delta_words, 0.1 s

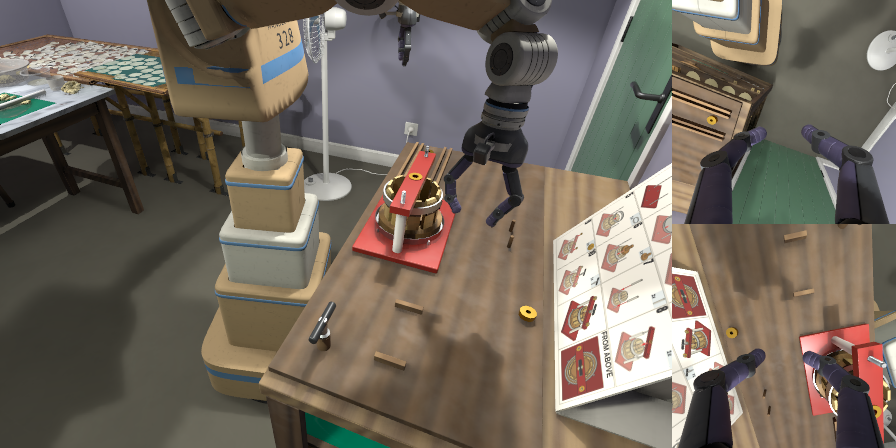R 228 384 536, -8 99 -9, -81 -1 59, 43, tips 0 -30 146, 0 30 146. L 205 344 1286, 0 100 0, -4 0 100, 40, tips 0 29 146, 0 -28 147. Base. Camera 1394, 0 61 79, 100 0 0

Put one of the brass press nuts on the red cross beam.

R right 1 down 19 near 24 tipnear 4 ccw 16 tipleft 1 close 1t500500500i500500500 L right 0t500500500i500500500 B500500500
